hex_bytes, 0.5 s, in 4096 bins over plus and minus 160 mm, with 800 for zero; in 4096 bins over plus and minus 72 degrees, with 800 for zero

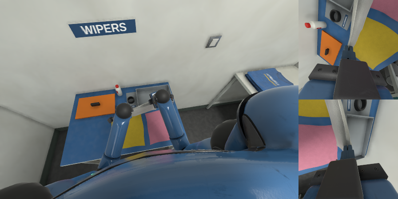R 26 662 395, -18 90 40, -37 -44 82, 2. L -155 663 315, -17 90 40, 36 44 -82, 3. Base. Head -16 58. Camera 853, 0 85 53, 100 0 0

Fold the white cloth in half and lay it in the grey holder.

800800800800800800FFF800800800800800800F299397F66A1800800
